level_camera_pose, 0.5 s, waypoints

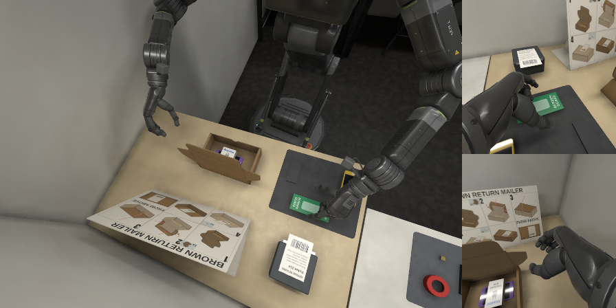R -299 613 366, 36 82 -45, -79 0 -62, 40, tips 15 19 124, 21 74 126, 4 75 125, -12 75 122, -27 77 109. L 171 768 132, -53 82 22, 37 0 93, 58, tips 15 3 125, 15 -97 125, 6 -43 74, -10 -40 66, -21 -39 60. Base. Camera 1637, -13 91 38, 99 14 0
R425653342536582455421500438040t500500500i500500500m500500500r500500500l500500500 L543692283447582522537500593058t500500500i500500500m500500500r500500500l500500500 B500500500

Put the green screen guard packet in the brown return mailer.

R425653342536582455421500438041t500499500i500499500m500501500 L546693279447582521537500593057t500499500i500501500
